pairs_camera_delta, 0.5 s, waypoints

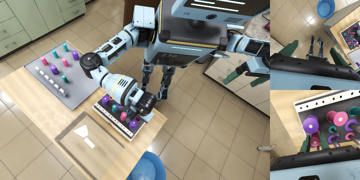R 20 150 751, -13 46 88, -77 -60 20, 30. L 417 -30 542, -13 46 88, -99 -7 -11, 110. Base. Camera 1692, 13 -46 -88

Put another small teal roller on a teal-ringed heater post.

R: position x=+3 y=-9 z=-17 grip=+8 | L: position x=+0 y=+0 z=+0 | base forward=+0 left=+0 turn_left=+0.0
